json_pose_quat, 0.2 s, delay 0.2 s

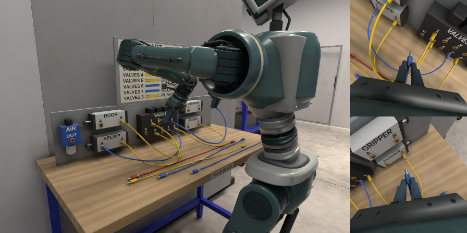R 467 -283 200, 46 -18 -87, -35 -94 0, 13. L 454 87 176, 46 17 -87, 34 -94 -1, 13. Base. Camera -284 721 397, 72 -66 -21, -68 -73 1
{"right": {"position": [0.467, -0.283, 0.200], "rotation": [0.047, 0.952, -0.172, 0.249], "gripper": 0.013}, "left": {"position": [0.454, 0.087, 0.176], "rotation": [0.047, -0.952, -0.167, -0.252], "gripper": 0.013}, "base": [0.000, 0.000, 0.000]}

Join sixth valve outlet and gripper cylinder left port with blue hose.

{"right": {"position": [0.510, -0.262, 0.219], "rotation": [0.009, 0.967, -0.035, 0.254], "gripper": 0.000}, "left": {"position": [0.504, 0.036, 0.139], "rotation": [0.009, -0.966, -0.034, -0.255], "gripper": 0.000}}
